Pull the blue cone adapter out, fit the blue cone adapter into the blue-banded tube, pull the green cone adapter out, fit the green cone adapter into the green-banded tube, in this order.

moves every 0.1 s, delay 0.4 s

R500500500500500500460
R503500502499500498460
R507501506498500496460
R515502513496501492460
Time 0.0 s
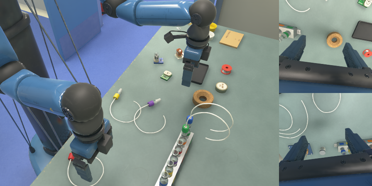C547 R473648330500600500542500591094e412614375 L544648410500600500542500591094e481605456

R525503520495501489460
R532504526494501487468
R537505530493501486500
R539505532494501486500
R539505531494501486500
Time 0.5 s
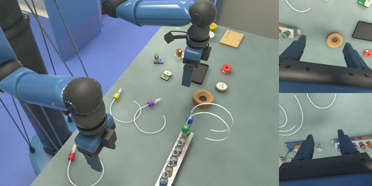C547 R477648333507600496542500591060e410614377 L545648410500600500542500591094e481605456

R539506531494500487500
R540506531494500487500
R541506531494501486500
R541507530493501486500
R540507528493501486500
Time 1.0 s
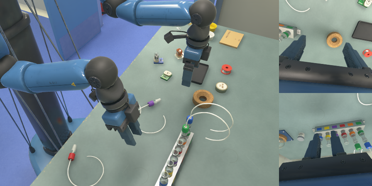C547 R499652351533593483544501590028e405615381 L545648410500600500542500591094e481605456

R538507525494501486500
R532507520495500488500
R526505516496500490500
R518504511498500494500
R511503506
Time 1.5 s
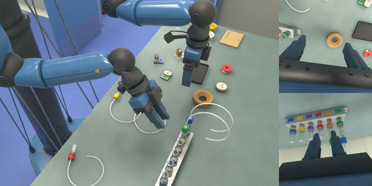C547 R519655365552581472546501589028e409615382 L545648410500600500542500591094e481605456

R506502503
hold
hold
hold
R503500498
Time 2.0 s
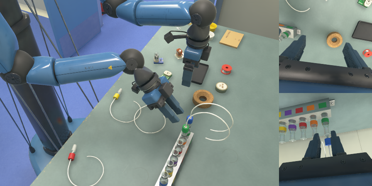C547 R532658373562571467547500589028e415614384 L545648410500600500542500591094e481605456

R507500496
R512499493
R516499491
R516500492499500500500
R512500494
R508499496
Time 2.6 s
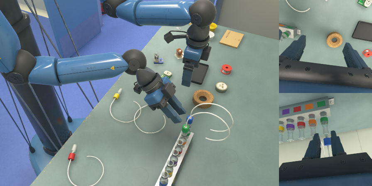C547 R534658372562571468546500589028e418614384 L544648410500600500542500591094e481605456

R505499497
hold
hold
hold
R500500500500500500472
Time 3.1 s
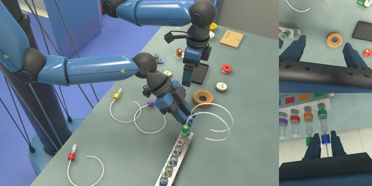C547 R541658369562571467546500589028e424612384 L545648410500600500542500591094e481605456

hold
hold
hold
hold
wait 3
R499498500
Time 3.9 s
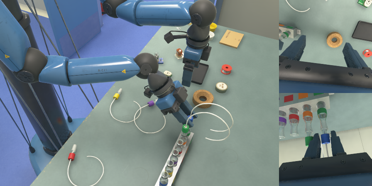C547 R542658368563571467546500589021e425612384 L545648410500600500542500591094e481605456

R499496500
R499492500
R499488500
R499485500
R499485500
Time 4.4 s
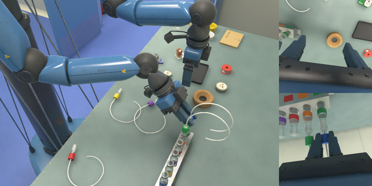C547 R542658368563571467546500589019e425612384 L545648410500600500542500591094e481605456

R499488500
R500491500
R501495500
hold
hold
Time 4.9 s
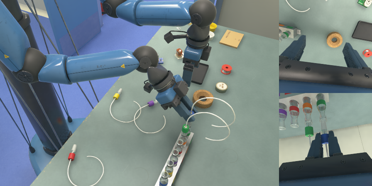C547 R541652368563571467546500589019e425612384 L544648410500600500542500591094e481605456

hold
R498493500
R496485500
R494472499
R491460498
R489452497
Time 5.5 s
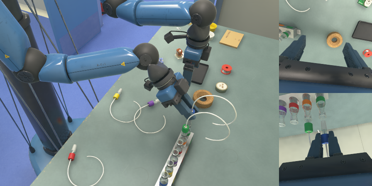C547 R542650368563571467546500589019e425612384 L545648410500600500542500591094e481605456

R488450496
R488454493
R487464487
R486484477
R485505468
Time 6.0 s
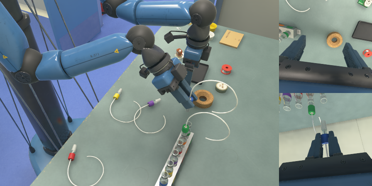C547 R538633367563571467546500589019e424612383 L545648410500600500542500591094e481605456

R485521463
R486532462
R487537462
R488537464
R489535466
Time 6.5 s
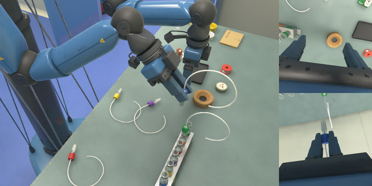C547 R531619360563571467546500589019e421613381 L545648410500600500542500591094e481605456

R489534468
R491528472
R492522478
R495514486
R497508492
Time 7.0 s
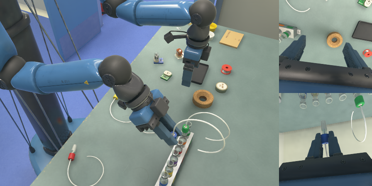C547 R524637339563571467546500589019e412614379 L544648410500600500542500591094e481605456

R498504497
hold
hold
R500499500
hold
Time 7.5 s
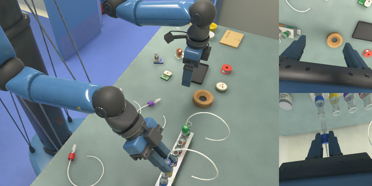C547 R520650326563571467546500589019e410614379 L545648410500600500542500591094e481605456

hold
R500503500
R500507500
R500509500
R500509500
R500505500
hold
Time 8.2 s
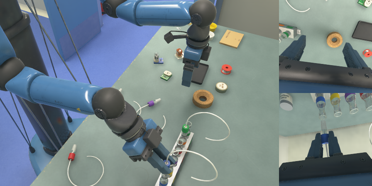C547 R520650326563571467546500589019e410614379 L545648410500600500542500591094e481605456

hold
R499504501
R500508500
R500510500
R500510500
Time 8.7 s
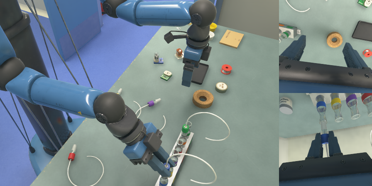C547 R520654326563571467546500589019e410614379 L545648410500600500542500591094e481605456

R500510500
R500509499
hold
hold
R500504500
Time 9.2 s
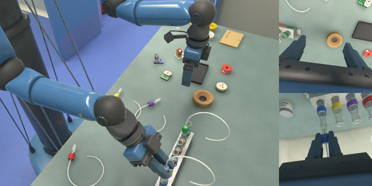C547 R520657326563570467546500589019e410614379 L544648410500600500542500591094e481605456

R500503500
R500502500
hold
hold
R500502500501500500517
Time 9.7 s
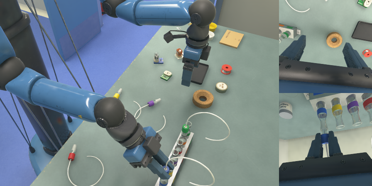C547 R520658326563570467546500589019e410614379 L544648411500600500542500591094e481605456

hold
hold
hold
hold
hold
R497499501
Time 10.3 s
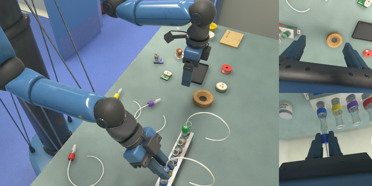C547 R520658326563570467546500589019e410614379 L544648410500600500542500591094e481605456

R492499504
R484500510
R476499516
R479499525
R493499536
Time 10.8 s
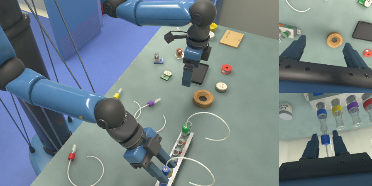C547 R519659326563571467546500589036e410615379 L545648410500600500542500591094e481605456

R507499543
R518499545
R524499542
R525500538
R522500532
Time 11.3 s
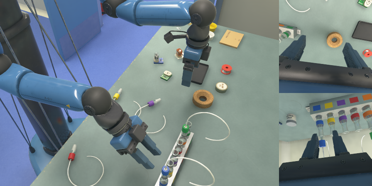C547 R511659338563571467546500589036e399615384 L544648410500600500542500591094e481605456

R520499524
R516499516
R511499509
R506500505
hold
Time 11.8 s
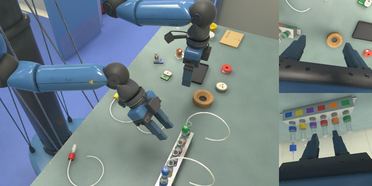C547 R522659360563571467547500588036e405615382 L545648410500600500542500591094e481605456

hold
hold
hold
R506499497
R513499493
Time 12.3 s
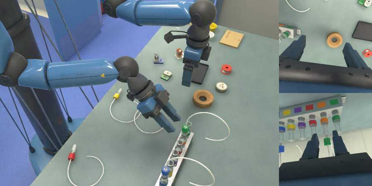C547 R528658365563571467546500589036e411614383 L545648410500600500542500591094e481605456

R518500491
R519500491
R514499492
R508499495
R503500498
R501499500
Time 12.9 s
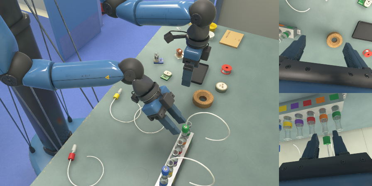C547 R533658362563571468546500589036e416614382 L544648410500600500542500591094e481605456

hold
hold
R500500500499500500464
hold
R499500500500500500500
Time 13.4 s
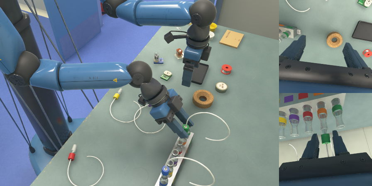C547 R537658360563571467546500589036e420613382 L545648410500600500542500591094e481605456

hold
hold
hold
hold
R500497500
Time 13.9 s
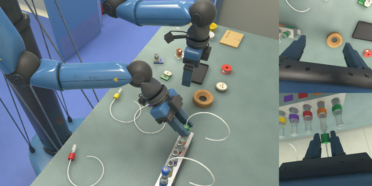C547 R537658360563570467546500589020e420613382 L545648410500600500542500591094e481605456

R500494500
R500490500
R499486500
R499484500
R499486500
R500490500
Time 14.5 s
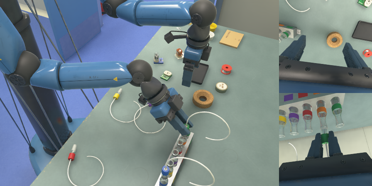C547 R537657360563571467546500589019e420613382 L545648410500600500542500591094e481605456

R500494500
R500497500
hold
hold
R502496505
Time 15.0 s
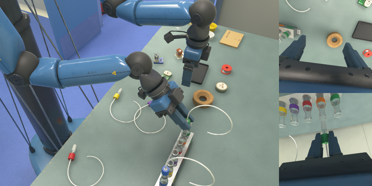C547 R537650360563571467546500589019e420613382 L544648410500600500542500591094e481605456

R505494510
R509496515
R510500519
R508503515
R505504509
R502503504
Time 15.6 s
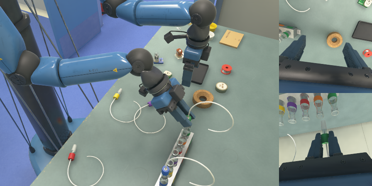C547 R538648362563570467546500589019e421613382 L544648410500600500542500591094e481605456

hold
hold
hold
R499503500
R499507500
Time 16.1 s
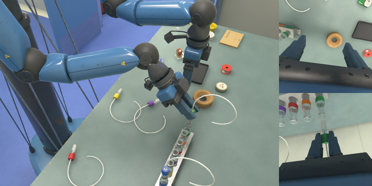C547 R542650369563571467546500589019e425612384 L545648410500600500542500591094e481605456

R500510500
R500509500
R500505500
hold
hold
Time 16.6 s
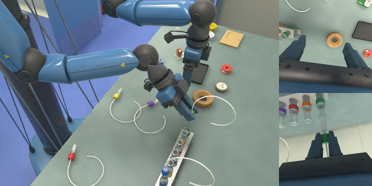C547 R542651368563571467546500589019e425612384 L545648410500600500542500591094e481605456

hold
R499503500
R499507500
R500511500
R500511500
R500509500
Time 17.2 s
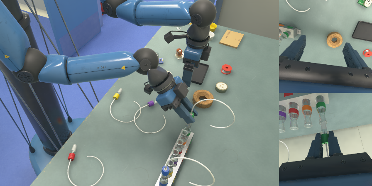C547 R542654368563571467546500589019e425612384 L545648410500600500542500591094e481605456

R501508500
R500506500
hold
R500504499
R500503500
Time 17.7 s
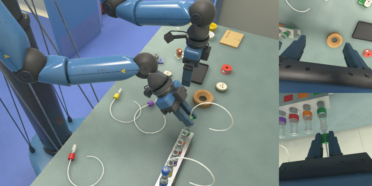C547 R542658368563570467546500589019e425612384 L544648410500600500542500591094e481605456

hold
R500502500
hold
hold
R500502500500500501517
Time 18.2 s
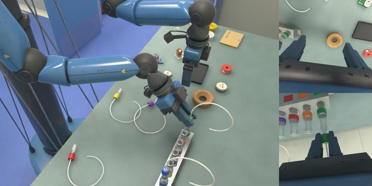C547 R542658368563570467546500589019e425612384 L544648410500600500542500591094e481605456

hold
hold
hold
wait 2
R497499501
R493500503
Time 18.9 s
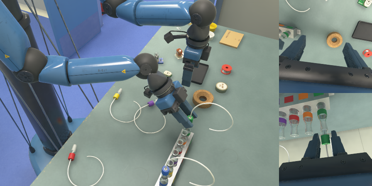C547 R542659368562571467546500589036e425612384 L545648410500600500542500591094e481605456

R485500508
R476499513
R471495516
R470488515
R474484513
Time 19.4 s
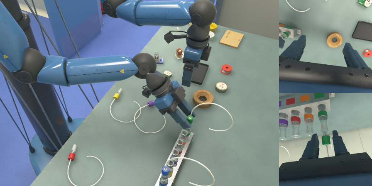C547 R539659369562571467546500589036e424612384 L545648410500600500542500591094e481605456

R481484510
R487487507
R493491505
R496495502
hold
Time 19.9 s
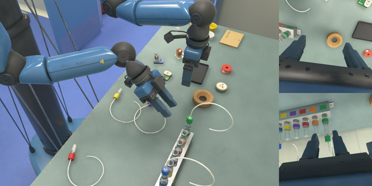C547 R525654377563571467546500589036e410615384 L544648410500600500542500591094e481605456

hold
hold
hold
hold
hold
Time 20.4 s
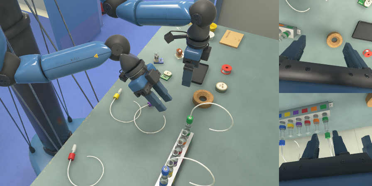C547 R522650379562571467546500589036e406615383 L545648410500600500542500591094e481605456

hold
hold
hold
hold
hold
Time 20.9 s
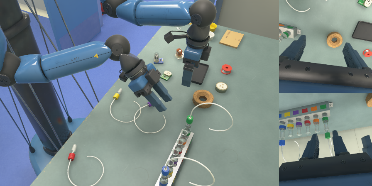C547 R522650379562571467546500589036e407615383 L545648410500600500542500591094e481605456

hold
hold
hold
hold
hold
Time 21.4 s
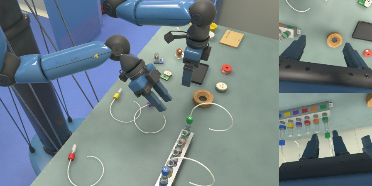C547 R522650379562571467546500589036e407615383 L545648410500600500542500591094e481605456

done
